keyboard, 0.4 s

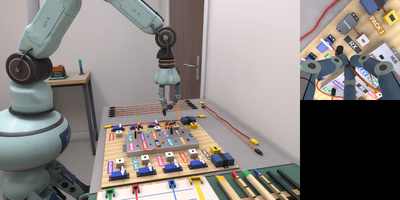R 57 262 716, 0 100 0, 46 0 -89, 4, tips 0 -12 147, 8 4 147, -8 4 147. Base. Camera 367, -1 31 95, 100 4 0

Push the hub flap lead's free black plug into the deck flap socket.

> d33 r8 w51 e21 x1
